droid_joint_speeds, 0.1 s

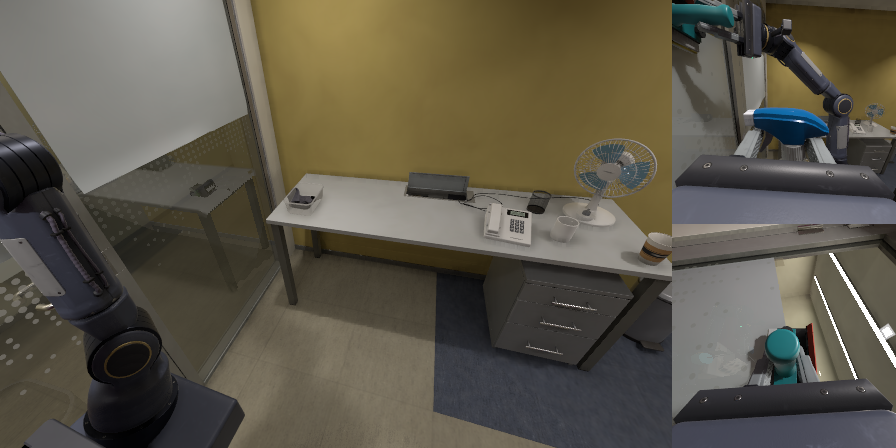R joints -63 16 -53 43 49 54 52, 485 -49 1685, 66 75 7, -1 -8 100, 31. L joints 59 44 129 86 -3 58 144, 325 86 1511, 0 -100 -1, -100 0 -5, 55. Torso joints 581. Base. Camera -454 -57 1607, 30 -76 -58, -94 -33 -6

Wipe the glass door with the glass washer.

[-0.46, -0.06, -0.58, 0.38, 0.30, -0.09, -0.28, 1.00, -0.01, -0.01, 0.00, -0.02, 0.00, 0.01, 0.00, 0.51, -0.006, 0.000, 0.000, 0.00]
